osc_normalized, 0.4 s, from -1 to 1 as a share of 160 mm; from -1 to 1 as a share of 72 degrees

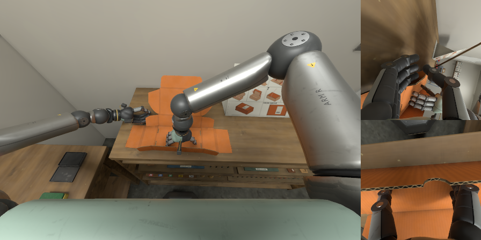R 417 -3 20, 13 1 -99, 4 100 2, 126, tips 0 -74 146, 23 73 147, 0 74 146, -23 74 146. L 577 191 58, 38 -84 -39, 15 -36 92, 8, tips 0 13 144, 23 -12 146, 0 -13 146, -23 -11 146. Base. Head 0 53. Camera 126 1 596, 60 0 -80, 0 -100 0

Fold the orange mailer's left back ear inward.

[0.001, 0.002, 0.000, 0.000, 0.000, 0.000, -0.83, 0.000, -0.007, -0.005, 0.000, 0.000, 0.000, 0.000, 0.000, 0.000, 0.000, 0.000, 0.000, -0.371, -0.094, -0.028, -0.006, 0.003, -0.250, 0.84, 0.000, 0.026, 0.012, 0.000, -0.014, 0.010, 0.000, -0.001, 0.004, 0.000, -0.027, 0.005, 0.000, 0.000, 0.000, 0.000, 0.000]
